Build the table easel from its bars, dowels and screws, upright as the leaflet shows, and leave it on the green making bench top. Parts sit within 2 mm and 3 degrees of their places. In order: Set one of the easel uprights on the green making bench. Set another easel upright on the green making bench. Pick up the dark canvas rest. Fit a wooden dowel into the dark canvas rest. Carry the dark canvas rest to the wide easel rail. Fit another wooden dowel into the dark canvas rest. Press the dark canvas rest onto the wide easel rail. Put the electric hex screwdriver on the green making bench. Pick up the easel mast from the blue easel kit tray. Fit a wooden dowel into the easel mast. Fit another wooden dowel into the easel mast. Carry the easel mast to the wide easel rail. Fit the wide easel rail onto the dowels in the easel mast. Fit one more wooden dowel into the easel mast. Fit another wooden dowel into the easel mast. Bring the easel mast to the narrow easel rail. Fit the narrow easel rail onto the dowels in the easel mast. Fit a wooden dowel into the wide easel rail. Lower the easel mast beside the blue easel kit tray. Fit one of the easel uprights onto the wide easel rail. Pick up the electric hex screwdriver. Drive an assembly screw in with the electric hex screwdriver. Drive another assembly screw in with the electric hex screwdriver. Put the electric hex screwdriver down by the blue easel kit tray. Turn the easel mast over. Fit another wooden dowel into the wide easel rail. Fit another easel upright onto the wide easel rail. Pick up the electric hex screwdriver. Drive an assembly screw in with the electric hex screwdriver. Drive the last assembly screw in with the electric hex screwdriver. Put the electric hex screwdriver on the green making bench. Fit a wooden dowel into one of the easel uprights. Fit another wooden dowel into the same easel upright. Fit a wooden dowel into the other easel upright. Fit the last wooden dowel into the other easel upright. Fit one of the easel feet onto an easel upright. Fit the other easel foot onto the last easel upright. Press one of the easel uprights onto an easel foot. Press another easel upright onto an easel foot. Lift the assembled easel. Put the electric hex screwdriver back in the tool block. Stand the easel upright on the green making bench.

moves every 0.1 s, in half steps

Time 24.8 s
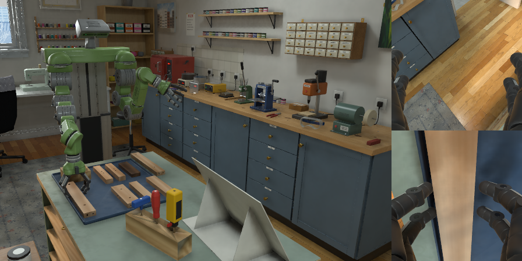C516 R371677616499600500584501555054t519465647i518534647m482534647r482465646e342607687 L484596759585553499484524404126t518574647i518426647m482426647r482574647e406628795

Rt500505500i500495500m500495500r500501500
Rt500505500i500495500m500495500r500499500
Rt500505500i500495500m500495500
Rt500510498i500486497m500486497r500515498
Rt500531488i500460482m500460482r500543483
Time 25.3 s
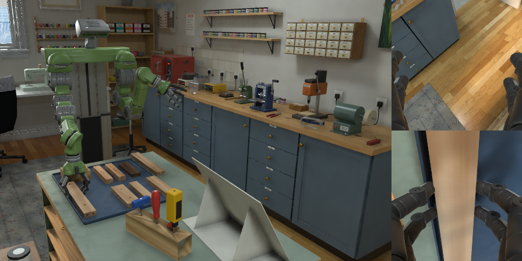C516 R371678616499600500584501555046t519467647i518529647m482529647r482467646e342607687 L484596759585553499484524404126t518574647i518426647m482426647r482574647e406628795

Rt500547474i500442460m500442460r500560461
Rt500550469i500439451m500439451r500563453
Rt500548471m500439452r500561455
hold
hold
